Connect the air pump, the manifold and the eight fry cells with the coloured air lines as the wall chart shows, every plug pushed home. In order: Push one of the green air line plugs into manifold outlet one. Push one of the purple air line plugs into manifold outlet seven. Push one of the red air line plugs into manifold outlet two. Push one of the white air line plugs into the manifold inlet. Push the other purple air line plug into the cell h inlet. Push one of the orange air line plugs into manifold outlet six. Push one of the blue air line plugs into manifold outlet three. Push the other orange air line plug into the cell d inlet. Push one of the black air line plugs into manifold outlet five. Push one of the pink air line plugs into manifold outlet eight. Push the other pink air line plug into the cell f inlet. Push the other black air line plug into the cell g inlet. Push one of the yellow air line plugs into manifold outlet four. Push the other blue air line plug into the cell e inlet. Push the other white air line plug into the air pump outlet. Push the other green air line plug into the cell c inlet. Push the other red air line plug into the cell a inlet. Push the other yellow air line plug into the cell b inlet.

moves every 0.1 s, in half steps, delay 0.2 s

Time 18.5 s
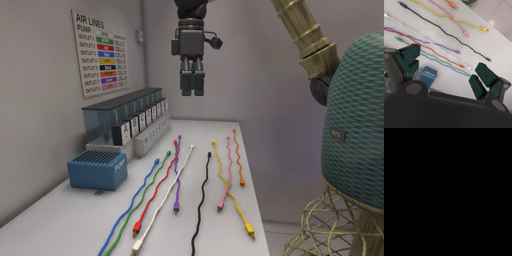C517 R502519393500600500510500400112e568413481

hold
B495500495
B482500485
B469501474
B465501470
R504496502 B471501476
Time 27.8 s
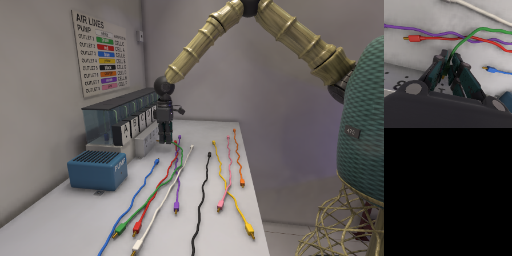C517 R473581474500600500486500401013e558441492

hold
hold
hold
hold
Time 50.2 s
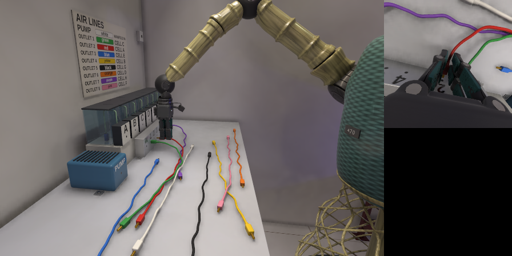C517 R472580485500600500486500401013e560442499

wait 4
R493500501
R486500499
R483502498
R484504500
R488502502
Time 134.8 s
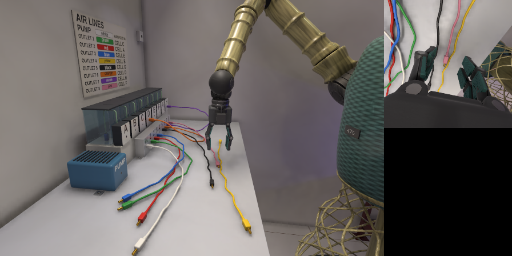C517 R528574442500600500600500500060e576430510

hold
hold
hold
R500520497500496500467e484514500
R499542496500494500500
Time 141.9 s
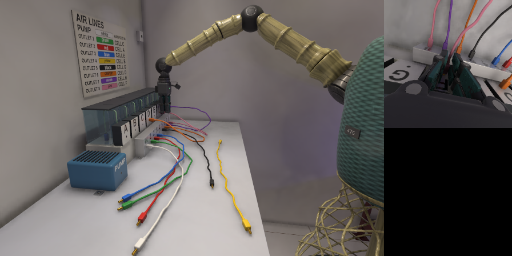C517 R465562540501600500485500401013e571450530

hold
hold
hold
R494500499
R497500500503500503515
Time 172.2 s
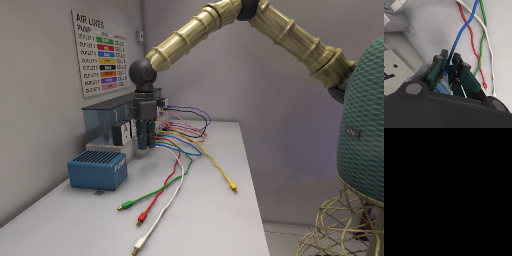C517 R464565425499600500557500418013e551447478

R513476601500526500500e533476558
R513476601502526499500
R513476601502528499500
R514476598502528499500
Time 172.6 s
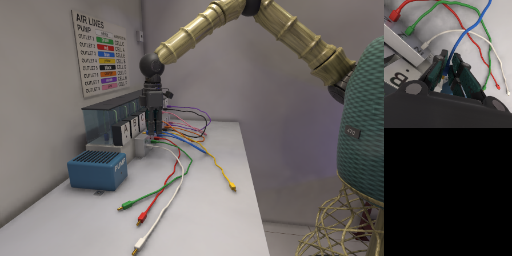C517 R467560447499600500540500408013e558440491

R515476599502526499500
R515482599500524500500e534488553
R515488599500524500500e532494554
R513490603502524499500e530496548
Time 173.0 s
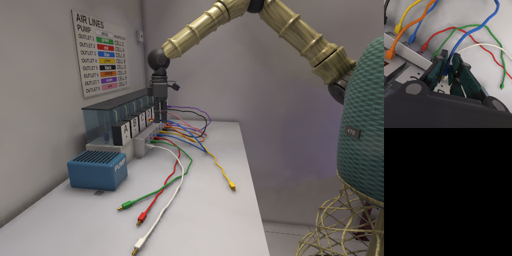C517 R470555469500600500520500402013e566435501

R515494602502524499500
R513498601502522499500
R513500601502520499500
R513502603500518500500
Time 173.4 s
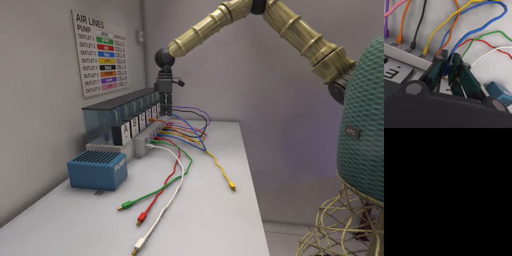C517 R473554492500600500501500400013e573435513

R507508599501516502500e517514546
R489524577503512500500
R468540552502508499500
R464542525
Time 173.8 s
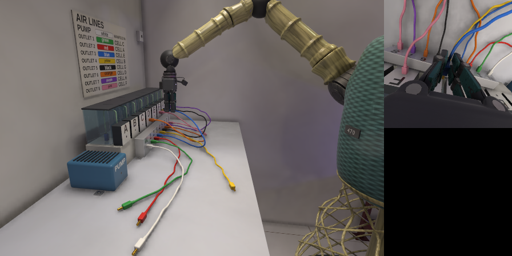C517 R474555514500600500488500401013e578436523

R471532509
R484514500
hold
hold
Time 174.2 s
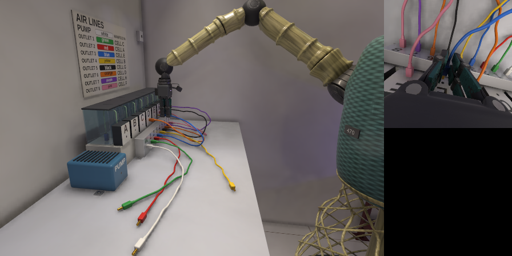C517 R468563520501600500486500401013e571444524

hold
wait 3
R500498497
hold
hold
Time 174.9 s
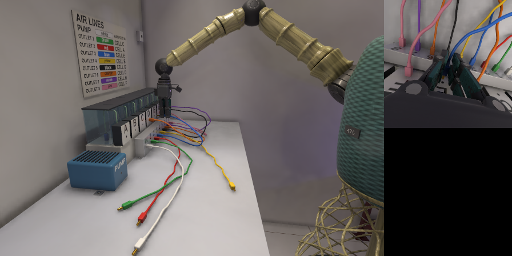C517 R467563520500600500486500401013e571445524

hold
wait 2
R493498498
R485498497
R482502500
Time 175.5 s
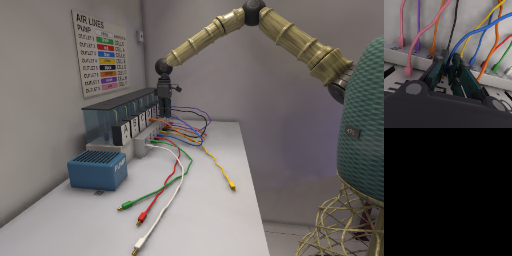C517 R467563519500600500486500401013e571445524

R483506501
R488504502
R493498501
hold
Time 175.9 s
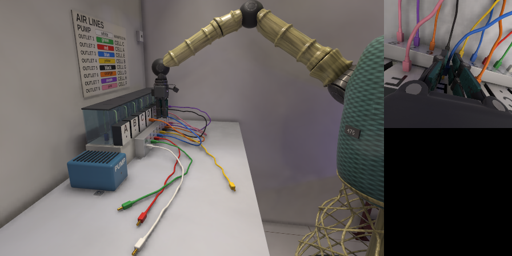C517 R463564519500600500486500401013e568447523

hold
hold
hold
R493498501
R486498502
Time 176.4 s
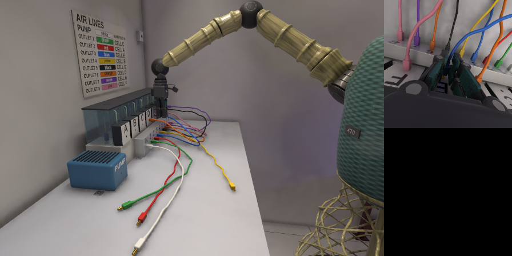C517 R463564519501600500486500401013e567447522

R478500502
R478500502
R480500501
R488500502
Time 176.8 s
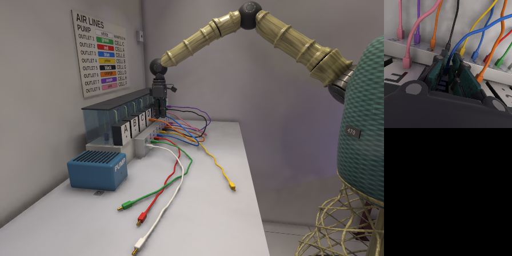C517 R461564520501600500486500401013e566449522

R488500502501502504500
hold
hold
R493500501
R497500500500500503515
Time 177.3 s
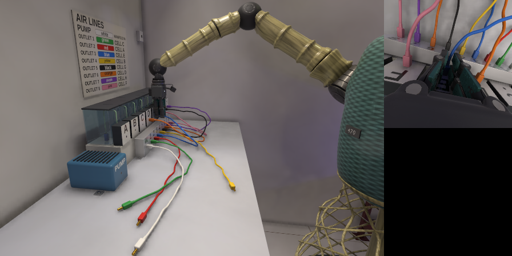C517 R460564520501600500486500401013e565449521

hold
R499500498
hold
R504492499
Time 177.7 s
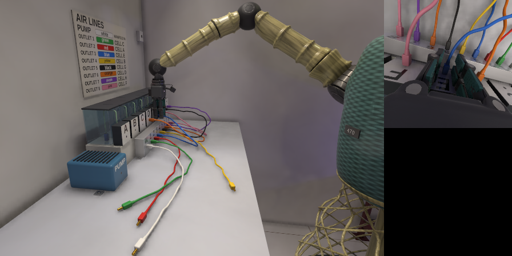C517 R460564520501600500486500401028e565449522

R516476497
R533458493e537464511
R561448489e556450514
R576452479500500500532e565440509
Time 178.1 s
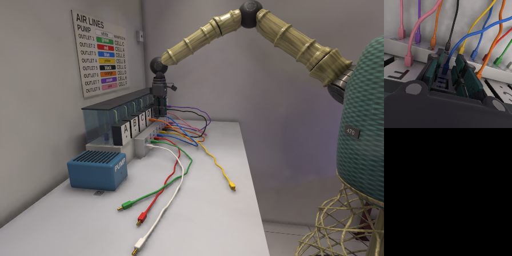C517 R461562520500600500486500401028e567447522

R563472445500494500500e545450491
R539492413502488499500e515466472
R517502395500484497500
R504502390499482498500
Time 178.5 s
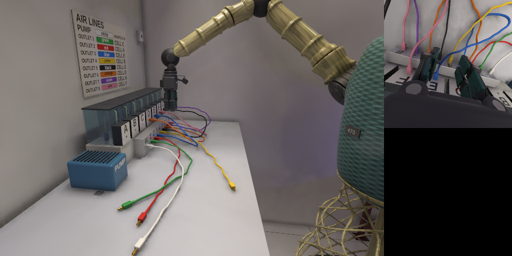C517 R476553511499600500489500401058e579435523

R500502391500480500500
R500502391500478500500e477496457
R500506388499476498500
R500508391499474498500
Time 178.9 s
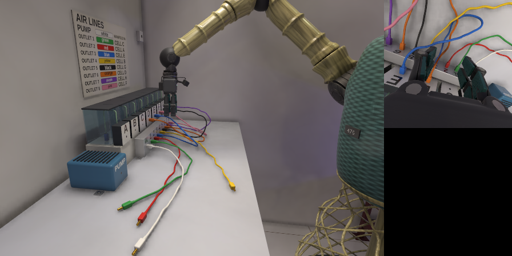C517 R477553487499600501503501400060e577431513

R500512393500474500500
R501514392500474500500e473508458
R501516392497472500500
R500516393497472500500
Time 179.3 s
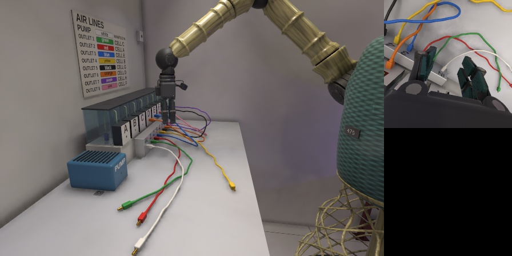C517 R477555466500600501520501402060e571431502

R500518393498472501500
R500518391500470500500
R499516392500470500500e468520452
R500516393498470501500
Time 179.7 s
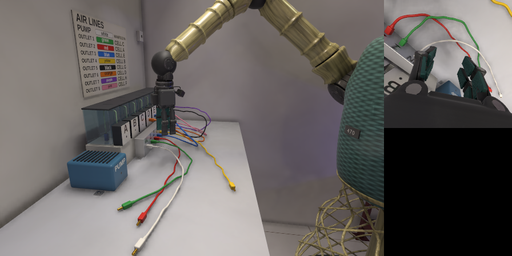C517 R478559440500600501543501410060e565434491

R500516396498470501500
R501518392498470501500
R500518391498472501500
R500518393499472498500e471532446
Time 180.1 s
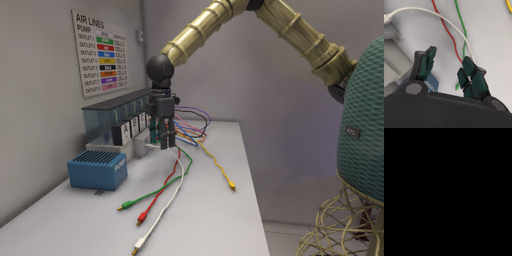C517 R478563419500600501561501421060e558438479

R500516393499472498500e470536445
R500518393498472501500e474534438
R500518393498474501500e478534435
R500516393498476501500e479536434
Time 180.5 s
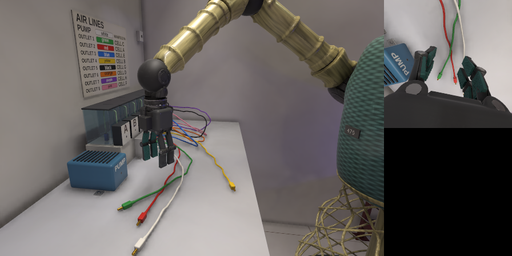C517 R478567392500600500578500438060e551445465

R500516393498478501500e481538433
R501518395500478500500e484540430
R501516395500478500500e487542428
R501516401498482501500e489542431
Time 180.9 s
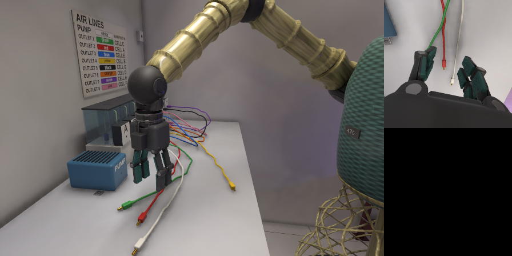C517 R478571368500600500588500453060e546453450

R502514418498484501500e492536444
R500510438498486501500e495528457
R500506466498492501500e496516477
R501502492
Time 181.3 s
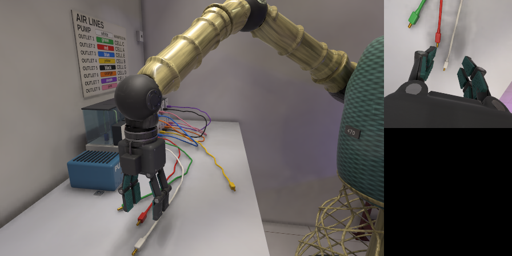C517 R478574350501600500594500465060e544462435

hold
hold
hold
hold
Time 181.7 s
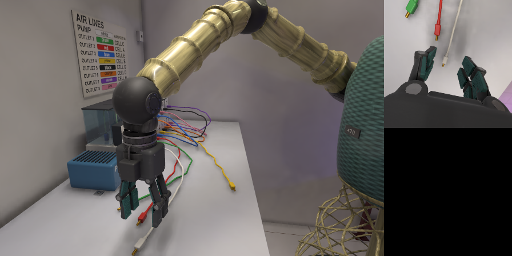C517 R478575346500600500595500468060e544464432

hold
R500500503
hold
R500500500
hold
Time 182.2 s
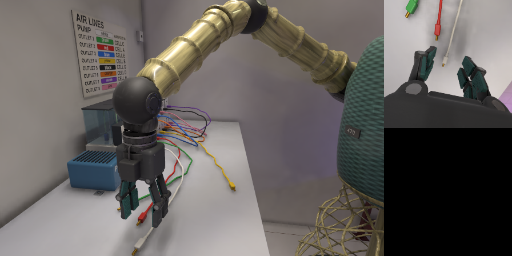C517 R478575346500600500595500468060e544464432

hold
R499522498500500500467
R495546497500502500500
R495562497
R497562497500502500500
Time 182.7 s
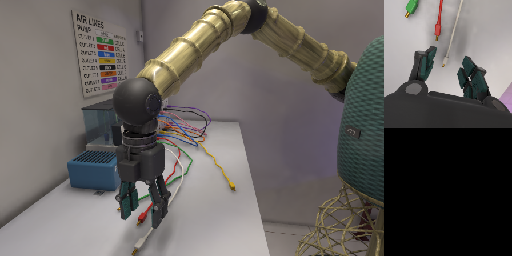C517 R478576346500600500595500468060e543465431

R500548500
R501532502
R500514500
R502504499
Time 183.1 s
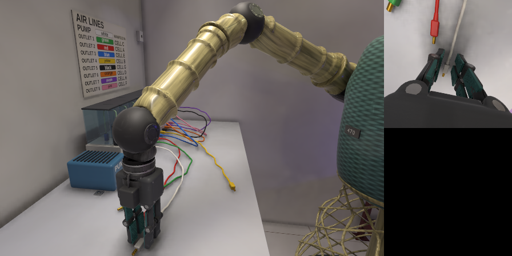C517 R477589345500600500594500467027e541472428

R502506499500500500490
R502506499500500500490
R502506499500500500478
hold
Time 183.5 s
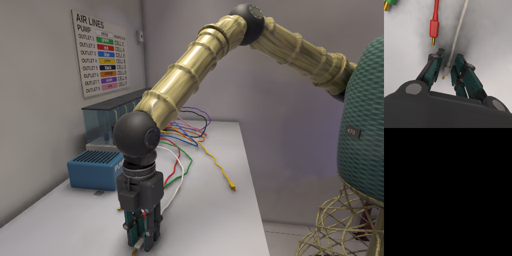C517 R477590345500600500594500467022e541473428

R500504500
hold
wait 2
R500476500e504488507
R500450503500502500500e509472514
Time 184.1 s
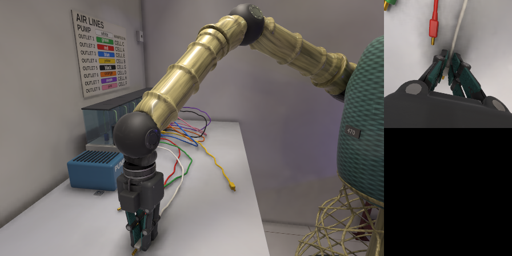C517 R477591345500600500594500467013e541473428

R498430517500516500500e514456520
R494432534500532500500e516450526
R486448556500544500500e517452533
R484472571500552500500e514460535
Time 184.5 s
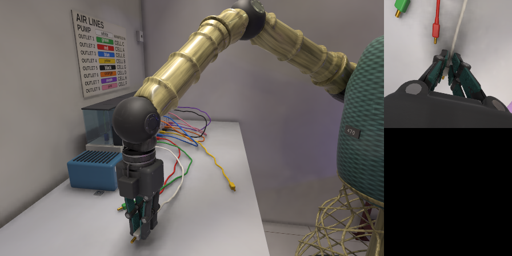C517 R477582347500600500593500462013e542467431

R481484581500558500500
R483492582502562499500
R483496582502564499500
R483498582500564500500
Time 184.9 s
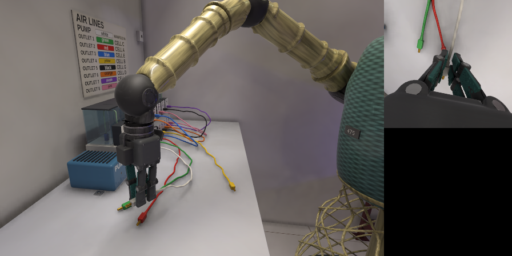C517 R473574361499600500571500430013e546457438

R483496582500564500500
R483496582500562500500e509478526
R483498582502556499500
R481504581502550499500
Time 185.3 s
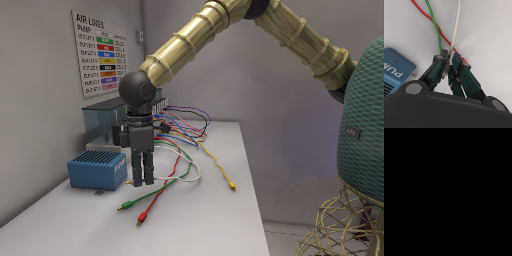C517 R470573380500600500529500404013e549451444

R476516572500540500500
R475530560500526500500
R478540536501514502500
R482538513501504502500
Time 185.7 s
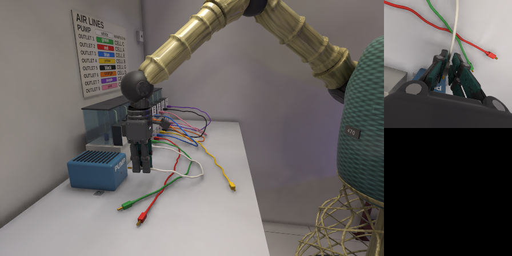C517 R465575397500600500491500400013e549449449

R492524499
hold
hold
hold
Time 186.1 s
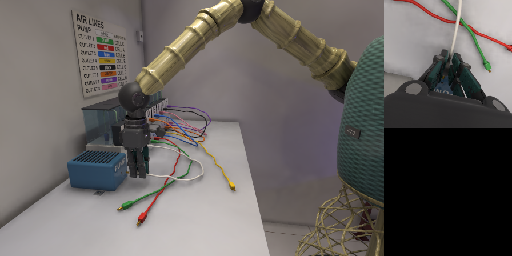C517 R461582402500600500485500401013e546454450

hold
R492500499
R482498500
R479502499
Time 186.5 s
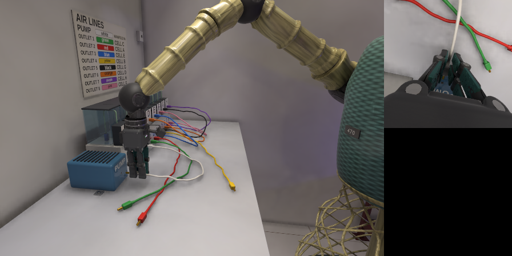C517 R461582402500600500485500401013e546454449

R483506501
R488504502
R491498502
R493500501
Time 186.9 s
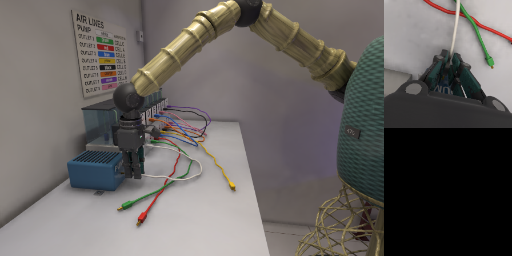C517 R457583402500600500486500401013e544457449

hold
hold
R491500502
R486500502
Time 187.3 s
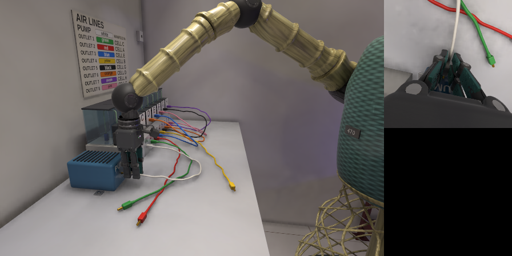C517 R456583402500600500485500401013e544457449

R480500504e489516509
R477500504
hold
hold
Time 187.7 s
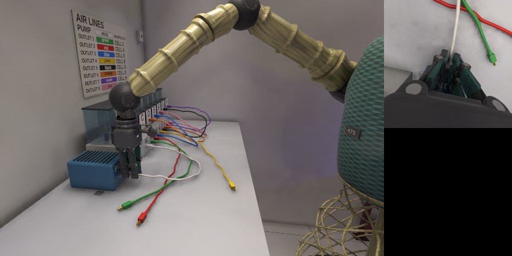C517 R455582402501600500485500401013e543459450

R493502501
R497502500500500503515
hold
hold
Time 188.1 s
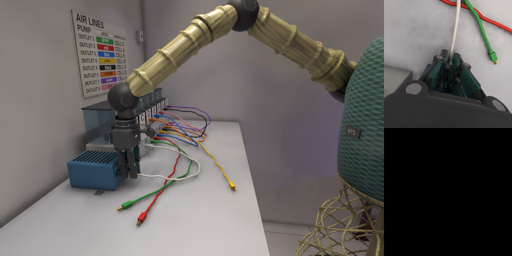C517 R454582402501600500486500401013e542460450

R502498499
R504494499
R513476497
R523458494
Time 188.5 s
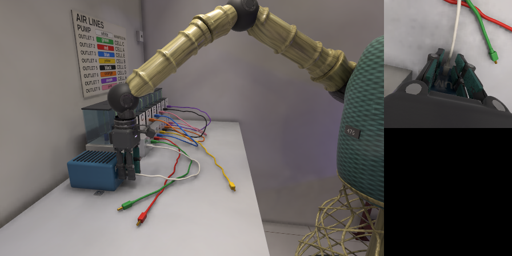C517 R454583402500600500486500401028e542460450

R528450484500492500500
R528456471500480500500
R521474462500464500500
R514492454502452499532
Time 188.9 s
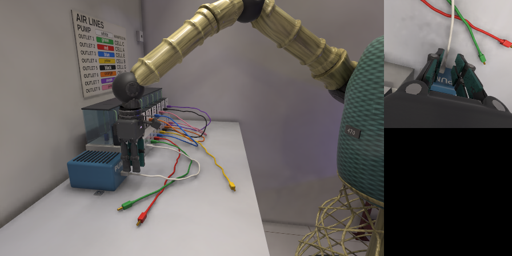C517 R458575401500600500488500401028e546453450

R509504451502444499500
R503508451500440500500
R504510452500440500500e483530504
R504510452500442500500e483530501
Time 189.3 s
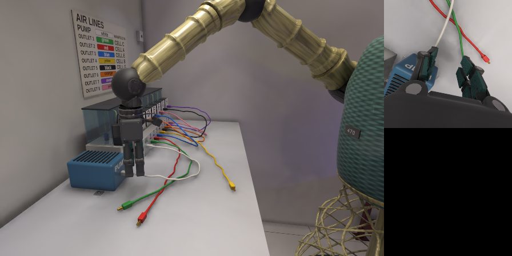C517 R461572391500600501522501402054e547453449

R504510455500450500500
R505508456500460500500
R503504472498478501500
R499500493
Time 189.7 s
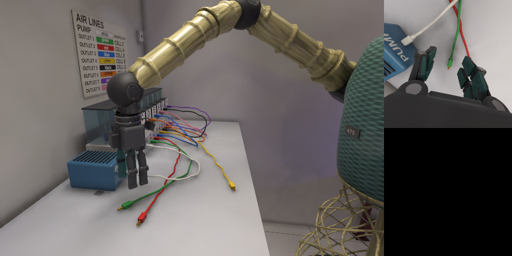C517 R462574381500600501561501421060e543459448

R501500502499500498500
hold
R499500498500500500500
hold
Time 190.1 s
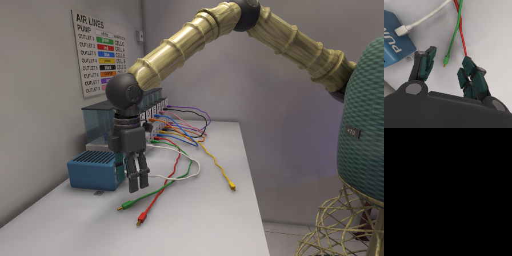C517 R463575377500600500569500428060e542460447

hold
R502522499500500500467
R502546499500502500500
R500562500
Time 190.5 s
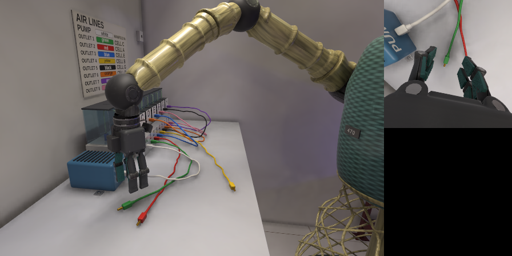C517 R462575377500600500569500428060e542461447

R497560500
R500546497
R502530499
R500514500
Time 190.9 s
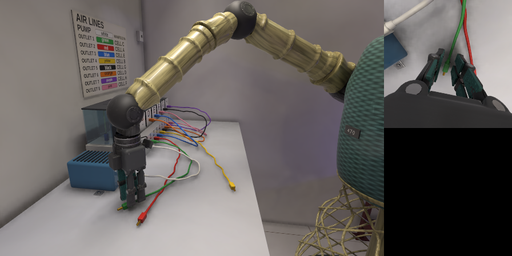C517 R462588377500600500568500427027e540467445

hold
R500504500
R500504500500500500473
hold
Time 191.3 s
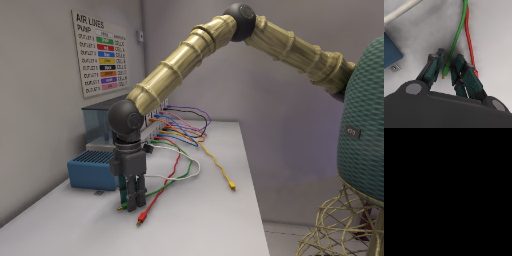C517 R462590377500600500568500427027e539469444

hold
hold
hold
hold
R503478500e505488509
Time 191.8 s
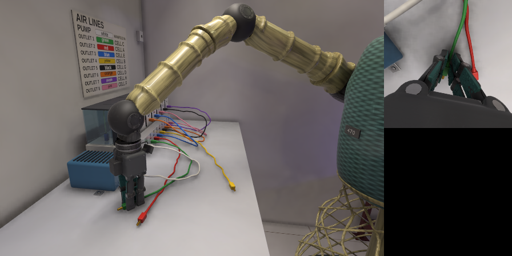C517 R462591377500600500568500427013e539469444

R509454505e511470517
R531440518
R555442532
R573458544
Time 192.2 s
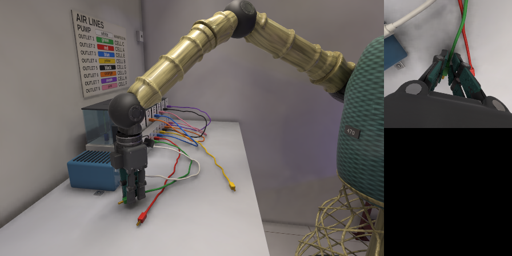C517 R464584378500600500568500427013e540466446

R582474552
R583484556500506497500e540436548
R580484561500512497500e541440546
R570484572502518499500e542444548
